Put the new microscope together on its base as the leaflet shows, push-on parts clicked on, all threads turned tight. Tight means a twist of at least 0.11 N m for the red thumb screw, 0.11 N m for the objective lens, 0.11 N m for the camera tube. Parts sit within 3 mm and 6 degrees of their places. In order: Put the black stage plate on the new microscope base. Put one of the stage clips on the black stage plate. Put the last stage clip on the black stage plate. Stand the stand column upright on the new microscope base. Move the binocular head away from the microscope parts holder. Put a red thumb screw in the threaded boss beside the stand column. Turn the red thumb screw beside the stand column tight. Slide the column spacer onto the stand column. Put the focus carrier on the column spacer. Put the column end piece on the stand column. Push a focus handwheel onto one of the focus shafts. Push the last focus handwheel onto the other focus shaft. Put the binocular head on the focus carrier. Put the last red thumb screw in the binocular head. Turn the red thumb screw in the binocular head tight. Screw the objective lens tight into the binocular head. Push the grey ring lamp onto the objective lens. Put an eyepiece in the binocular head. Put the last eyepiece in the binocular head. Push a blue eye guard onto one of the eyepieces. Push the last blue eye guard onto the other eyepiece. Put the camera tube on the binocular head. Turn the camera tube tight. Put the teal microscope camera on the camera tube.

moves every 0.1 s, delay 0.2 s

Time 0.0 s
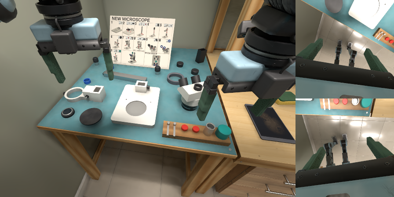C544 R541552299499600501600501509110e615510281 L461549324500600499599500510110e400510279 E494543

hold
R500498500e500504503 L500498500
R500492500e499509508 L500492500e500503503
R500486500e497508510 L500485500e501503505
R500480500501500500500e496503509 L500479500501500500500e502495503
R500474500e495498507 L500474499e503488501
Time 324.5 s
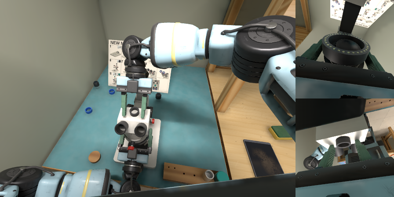C547 R487593323492581442599500486054e554530316 L488623328511477597401504512099e412604271 E494547

L501499511
hold
hold
hold
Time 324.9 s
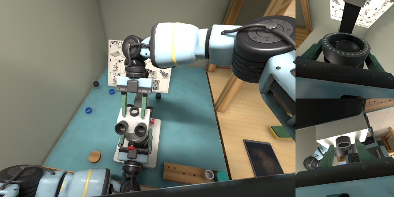C547 R487593323492581442599500486054e554530316 L488624328511478597401503512099e412604272 E494547

R500501501 L501498511501500500500
R500490501500500500500e500491499
R501478501e502485498
R508466503499504503500e516481498
R516464505497508506500e531483498
R523473505495511507500
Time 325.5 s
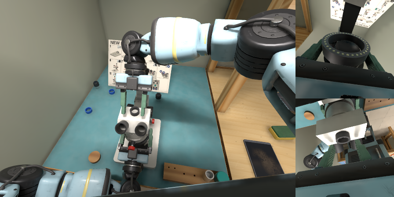C547 R487586322491581442599500485054e558524315 L489624328511478597401503512099e412604272 E494547

R524485502494512508500
R525496499494513509500
R526506497493514510500
R526514497491514511500
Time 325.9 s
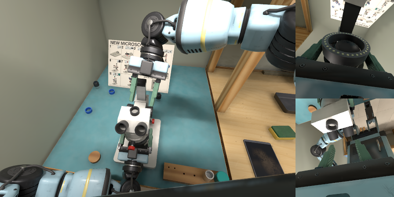C547 R498576323469574440593511466054e577523313 L489624328511478597401503512099e412604272 E494547

R525519500491513511500e543522489
R524523504490513510500
R522526509489513509500
R521530515488512509500
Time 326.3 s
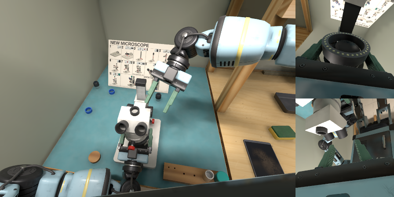C547 R507582322449562440583519448054e597533308 L488624328511478597401503512099e412603272 E494547

R520530520488512509500
R518533523488512508500
R516535524488511508500e499533498
R510533520489510508500e494530499
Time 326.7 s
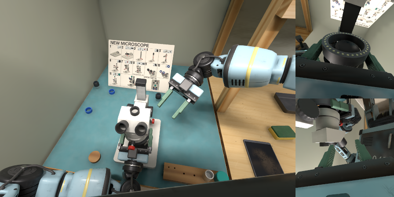C547 R517596329428541443567518428054e603548305 L489624328511478597401503512099e412604272 E494547

R503531515491509506500
R495533510491509506500
R488539505490509507500
R479541500490509508500
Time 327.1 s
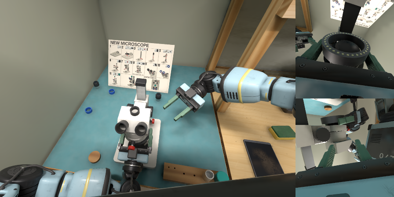C547 R520608335418526448556514418054e599562305 L489624328511478597401503512099e412604272 E494547

R472540495490509507500
R468538490492507506500e476534494
R468533488493506505500e476529494
R474525490495504504500
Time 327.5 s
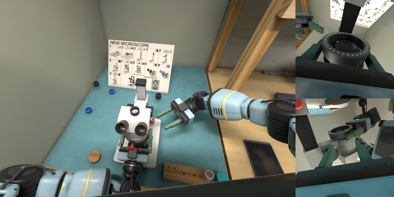C547 R510626334410509457544507410054e589579303 L489624328511478597401503512099e412604272 E494547

R483517493497503503500
R492509497
R498503500
hold
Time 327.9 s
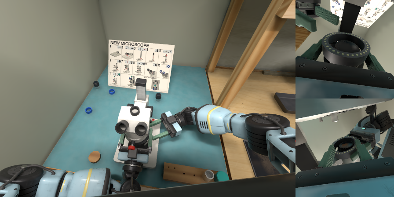C547 R500636329408502461539504408054e583587300 L489624328511478597401503512099e412604272 E494547

hold
R493503497499501500512 L500500507
R484505493499503500500 L500500505
R481504491 L500500502
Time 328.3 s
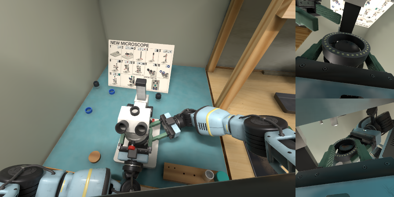C547 R499636329407502462538503408061e583587300 L488624328511477597401503512099e412604272 E494547

R482501492 L500501500
R481501492
R481500492
R483499494 L500503500498500502500
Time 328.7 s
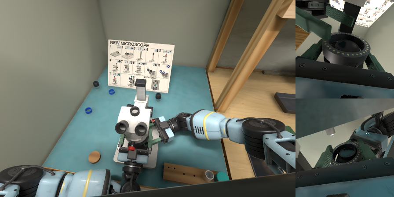C547 R490637324407501464536503407066e581589299 L488624327511477597401503512099e412604271 E494547

R486499495 L499505499496500504500
R492500497e498498502 L499507498494500505500
R497500499500501500500e500497502 L498508497494500505500
Re501498501 L498507497495500505500
